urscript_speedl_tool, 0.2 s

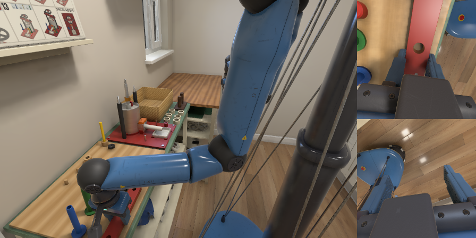R 309 415 1089, 0 100 0, 53 0 85, 94. L -177 526 354, 4 98 20, 98 0 -20, 38. Base. Camera 557, 0 47 88, 100 -1 0

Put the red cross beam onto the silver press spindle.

speedl(in_tool([0.000, 0.000, 0.000, 0.00, 0.00, 0.00]), a=5) # right
rq_move(0) # right
speedl(in_tool([0.011, -0.001, -0.052, 0.00, 0.00, 0.00]), a=5) # left
rq_move(255) # left
set_base([0.000, 0.000, 0.00])
